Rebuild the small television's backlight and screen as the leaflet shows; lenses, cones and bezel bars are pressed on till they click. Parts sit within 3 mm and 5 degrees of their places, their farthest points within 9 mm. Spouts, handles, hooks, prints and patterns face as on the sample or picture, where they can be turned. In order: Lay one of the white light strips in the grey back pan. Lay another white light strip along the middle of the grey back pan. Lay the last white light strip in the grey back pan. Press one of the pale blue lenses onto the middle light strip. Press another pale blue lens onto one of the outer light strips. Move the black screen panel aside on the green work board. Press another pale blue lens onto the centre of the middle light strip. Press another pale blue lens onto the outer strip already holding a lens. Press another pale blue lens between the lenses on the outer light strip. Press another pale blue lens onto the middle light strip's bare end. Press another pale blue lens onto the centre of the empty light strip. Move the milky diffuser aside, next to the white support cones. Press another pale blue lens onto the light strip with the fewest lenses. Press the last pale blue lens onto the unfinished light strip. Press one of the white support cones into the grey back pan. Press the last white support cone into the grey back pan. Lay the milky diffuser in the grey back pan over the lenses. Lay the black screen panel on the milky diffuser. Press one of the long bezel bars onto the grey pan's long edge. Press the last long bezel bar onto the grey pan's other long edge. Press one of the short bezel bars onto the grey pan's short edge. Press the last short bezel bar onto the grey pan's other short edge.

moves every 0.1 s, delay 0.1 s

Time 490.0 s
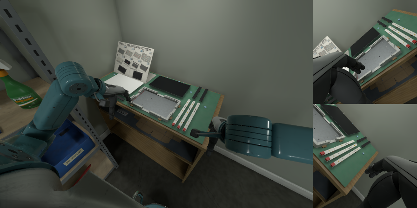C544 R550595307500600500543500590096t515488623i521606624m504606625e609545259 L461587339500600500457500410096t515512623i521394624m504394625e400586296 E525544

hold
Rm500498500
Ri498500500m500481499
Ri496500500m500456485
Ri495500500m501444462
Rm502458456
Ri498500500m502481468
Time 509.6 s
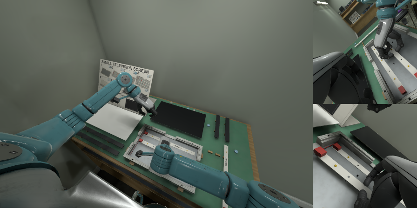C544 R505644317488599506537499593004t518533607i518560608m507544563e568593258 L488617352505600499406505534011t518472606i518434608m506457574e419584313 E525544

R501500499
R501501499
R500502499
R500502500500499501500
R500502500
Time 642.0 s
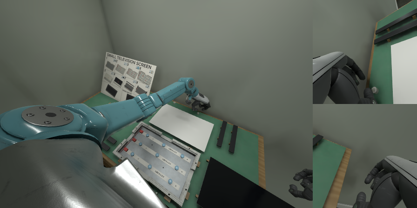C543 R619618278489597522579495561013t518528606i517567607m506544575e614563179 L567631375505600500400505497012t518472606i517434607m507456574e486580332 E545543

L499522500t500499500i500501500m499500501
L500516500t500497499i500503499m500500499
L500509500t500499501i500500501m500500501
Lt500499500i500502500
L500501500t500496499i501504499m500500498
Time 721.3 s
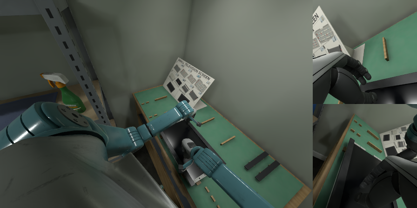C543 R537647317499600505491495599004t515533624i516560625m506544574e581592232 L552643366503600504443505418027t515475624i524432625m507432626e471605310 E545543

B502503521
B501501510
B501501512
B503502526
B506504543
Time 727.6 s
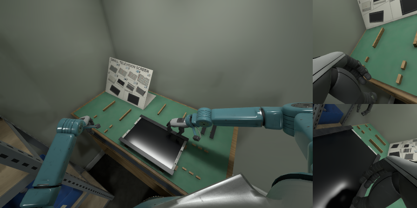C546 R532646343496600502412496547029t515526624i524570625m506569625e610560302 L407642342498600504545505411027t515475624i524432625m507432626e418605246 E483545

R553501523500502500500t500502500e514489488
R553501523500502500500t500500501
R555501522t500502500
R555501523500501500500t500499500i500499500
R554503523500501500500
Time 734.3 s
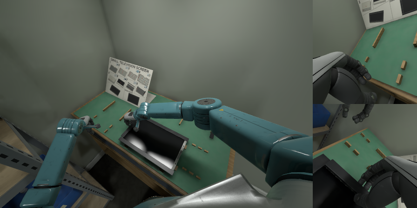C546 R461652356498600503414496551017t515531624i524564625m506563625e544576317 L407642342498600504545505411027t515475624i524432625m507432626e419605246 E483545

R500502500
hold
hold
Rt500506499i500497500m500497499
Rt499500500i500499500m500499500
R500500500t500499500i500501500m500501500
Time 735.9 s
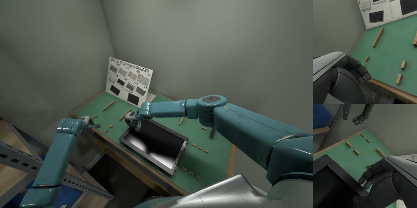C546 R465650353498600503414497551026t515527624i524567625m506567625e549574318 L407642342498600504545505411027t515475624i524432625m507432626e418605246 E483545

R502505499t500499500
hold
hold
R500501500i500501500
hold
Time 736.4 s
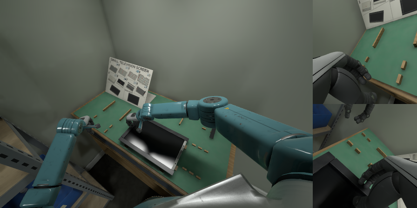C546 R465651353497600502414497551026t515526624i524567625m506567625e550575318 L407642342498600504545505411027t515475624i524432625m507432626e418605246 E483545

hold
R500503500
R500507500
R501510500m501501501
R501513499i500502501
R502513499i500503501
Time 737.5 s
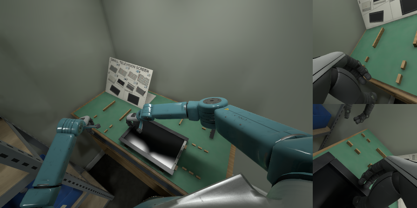C546 R465651353496600503414496551027t515526624i524567626m507568625e550575318 L407642342498600504545505411027t515475624i524432625m507432626e418605246 E483545

Ri500504501
hold
hold
R505491500i500502500m500501500
R514481501499500499500
R534484502i500498499m500499499
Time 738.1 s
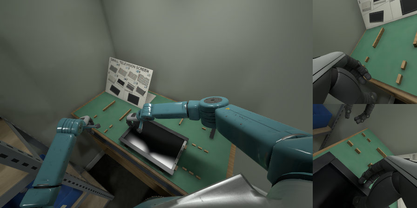C546 R467649353497600502414497551030t515526624i524571626m507570626e554573319 L407642342498600504545505411027t515475624i524432625m507432626e419605245 E483545

R552493502i500497499m500498499
R563499502e557490498
R564500502e555487494
R564501501e552486491
R564501501e549484488
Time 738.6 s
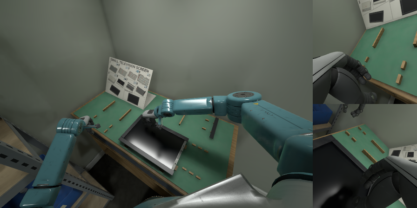C546 R495646354498600502414497551028t515526624i524568625m507568625e582568317 L407642342498600504545505411027t515475624i524432625m507432626e418605245 E483545

R565501502e545482486
R564501502e541481484
R564501501499501500500e537480483
R564501502e533479483
R564500502
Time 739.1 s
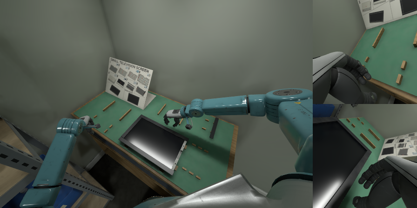C546 R529646355497600501414497552028t515526624i524568625m507568625e603558309 L407642342498600504545505411027t515475624i524432625m507432626e418605246 E483545

R564501502
R565501502500500500500
R565501501
R564501501
R563501502
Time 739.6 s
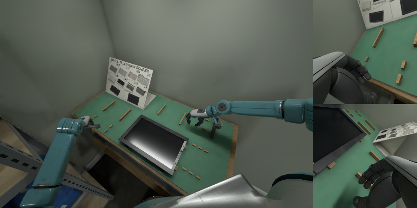C546 R567646356497600501415497552028t515526624i524568625m507568625e617556295 L407642342498600504545505411027t515475624i524432625m507432626e418605246 E483545

R562504502
R559507502
R546509502
R531510501
R515507500
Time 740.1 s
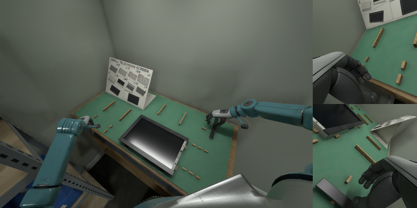C546 R592649357497600501415497552028t515526624i524568625m507568625e619559291 L406642342498600504545505411027t515475624i524432625m507432626e418605246 E483545

hold
R500500500
hold
hold
R500510500
R500519500501501500500
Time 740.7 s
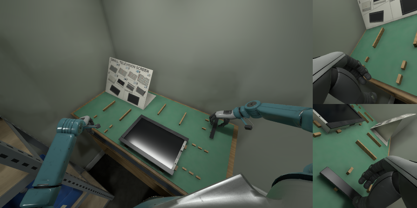C546 R595651357497600501415497552028t515526624i524568625m507568625e618561291 L407642342498600504545505411027t515475624i524432625m507432626e419605246 E483545

R500518500
R501511500500500500500
R500505500
hold
hold
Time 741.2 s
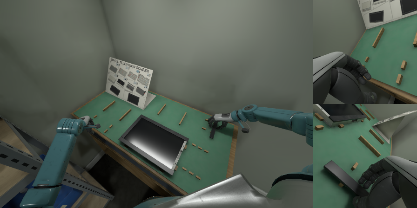C546 R595657357497600502415497552028t515526624i524568625m507568625e616565292 L407642342498600504545505411027t515475624i524432625m507432626e419605246 E483545

Rt500501500i500497500m500497500
R501500500t500503500i500495500m500495500
Ri500495500m500495500
Rt500503500i500495500m500495500
Rt500503500i500495500m500495500
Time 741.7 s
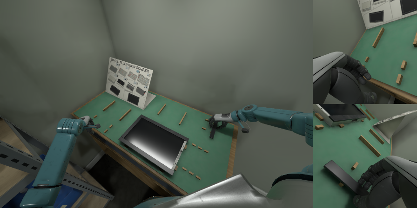C546 R595657357497600502415497552020t515528624i524563626m507563625e616565292 L407642342498600504545505411027t515475624i524432625m507432626e419605246 E483545

Rt500499500i500499500m500499500
Rt501505499i499498499m500498499
Rt501511497i499496498m499496498
R500499500t502515496i499494498m499494497
R500491500t501514496e505496495
R498482498i499493498m500493497e510490491
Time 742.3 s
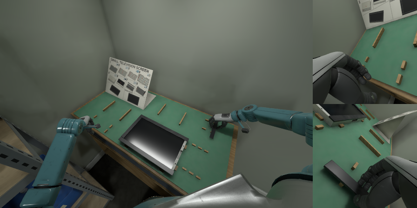C546 R595657357497600502415497552017t515529624i524562625m506562625e617564291 L407642342498600504545505411027t515475624i524432625m507432626e418605245 E483545

R486479490m500494498
R472480482
R459488472
R452496467
R453500467
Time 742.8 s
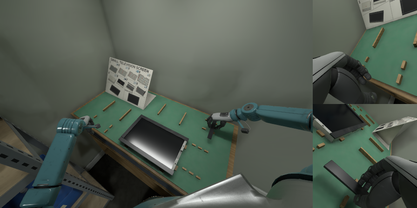C546 R583648348498600502415497552017t515529624i524562625m506562625e623555285 L407642342498600504545505411027t515475624i524432625m507432626e419605246 E483545

R457500470
R461500474
R466500478
R470499480
R472500481
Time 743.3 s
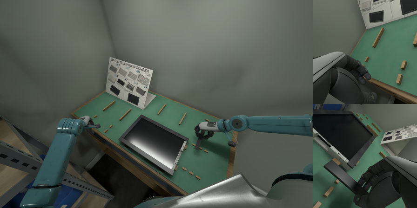C546 R562648334497600502415497552017t515529624i524561625m506562625e624553286 L407642342498600504545505411027t515475624i524432625m507432626e419605246 E483545

R468500478
R461501472e497521495
R455500469
R453500468500501500500
R458501473
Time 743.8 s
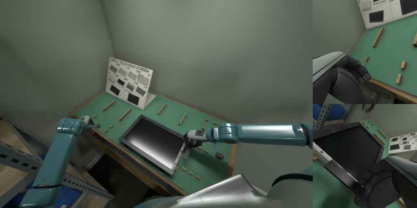C546 R542648320497600502415497552017t515529624i524561625m506562625e621565284 L407642342498600504545505411027t515475624i524432625m507432626e418605246 E483545

R471506481
R485509490
R494506496
hold
hold
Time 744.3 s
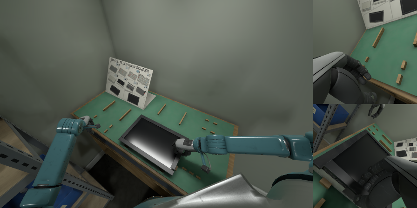C546 R531651312497600502415497553017t515529624i524561625m506562625e617573284 L407642342498600504545505411027t515475624i524432625m507432626e418605246 E483545

R500500498
R501501498501500500500
R501501498
R500502499
R500503500
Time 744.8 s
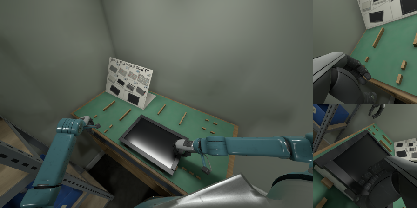C546 R531651312497600503415496553017t515529624i524561625m506562625e617573283 L407642342498600504545505411027t515475624i524432625m507432626e418605246 E483545

R500504500
R500503500
R500502500
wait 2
Rt500507499i500497499m500497499
Rt500501500i500500501m500499500
R500500500t500499500i500501500m500501500
Rt500499500i500502500m500502500
R500500500t500498500i500502500m500503500
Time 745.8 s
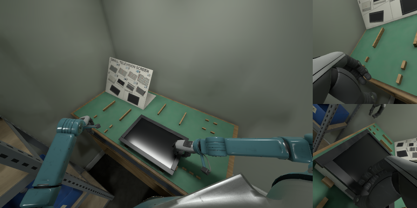C546 R531652312497600502415496553021t515527624i524563626m506563625e617574283 L407642342498600504545505411027t515475624i524432625m507432626e418605246 E483545

R500498500t500498500i500503500m500503500
R500495500
R501493500i500503500m500503500
R504494497t501500500
R508495495
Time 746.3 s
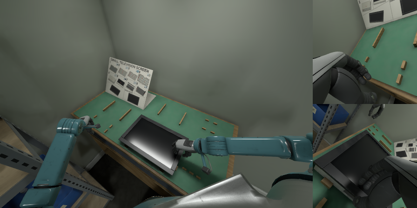C546 R532650311497600503415496553026t515526624i524567626m506567625e618572283 L407642342498600504545505411027t515475624i524432625m507432626e419605246 E483545

R511499494499500500500
R510501495
R506504496
R502505498
R500504500
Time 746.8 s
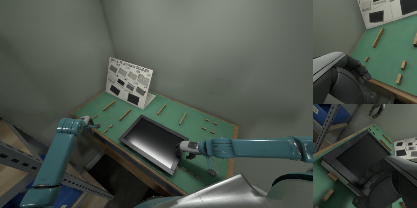C546 R536651309497600502415497553027t515526624i524567626m506568625e620569281 L407642342498600504545505411027t515475624i524432625m507432626e418605246 E483545

Ri500501500
hold
Rm500501500
hold
R500503500i500502500
R500505500
R501509500
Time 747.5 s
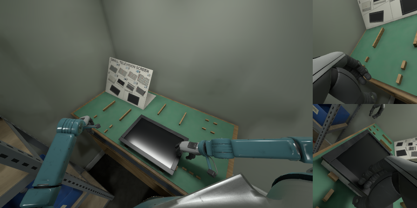C546 R535651309496600502415496553025t515526624i524566625m506566624e620570281 L407642342498600504545505411027t515475624i524432625m507432626e418605246 E483545

R501512500m500502501
R502513499i500504501
Rm500504502
R503509499i501507502m501506502
R503503499m501506503
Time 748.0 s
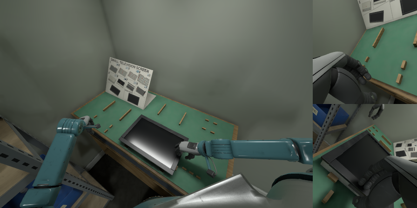C546 R535652310495600503415494552024t515526624i523565624m506565624e620570281 L407642342498600504545505411027t515475624i524432625m507432626e419605246 E483545

R503500499i501508503m501506503
R501500500m500505503
hold
hold
Ri500501500
R500500500t500497501i500503500m500506501
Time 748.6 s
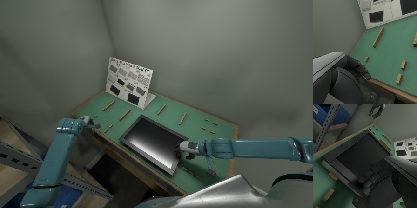C546 R536651309497600502415496553029t515526624i524571626m506569626e620569281 L407642342498600504545505411027t515475624i524432625m507432626e418605246 E483545

R500492501t500492500i500509499m500512500
R499481504t500489500i500509499m500517499
R497468512i500505499m500507499
R496461520m500500499
R494459525501500501500
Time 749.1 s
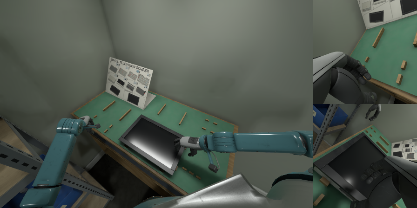C546 R535639314497600502415497553051t515515624i524580625m506582626e621563284 L407642342498600504545505411027t515475624i524432625m507432626e418605246 E483545

R494461526
R496469520
R497479514
R498489507
hold
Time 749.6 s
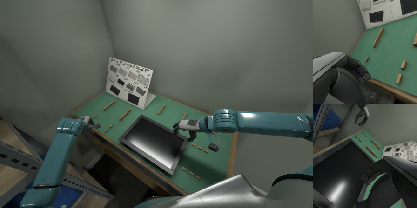C546 R533625323496600503415495553050t515515624i524579625m506580625e621558287 L407642342498600504545505411027t515475624i524432625m507432626e419605246 E483545

hold
hold
hold
hold
hold
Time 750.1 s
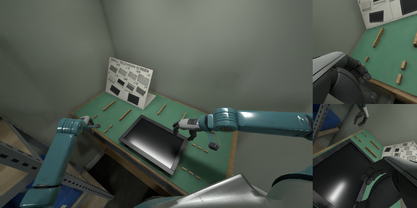C546 R532625323496600503415495553050t515515624i524579625m506580625e621558287 L407642342498600504545505411027t515475624i524432625m507432626e419605246 E483545

hold
hold
hold
hold
hold
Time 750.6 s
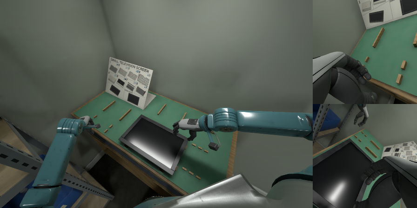C546 R532625323496600503415495553050t515515624i524579625m506580625e621558287 L407642342498600504545505411027t515475624i524432625m507432626e418605246 E483545

done
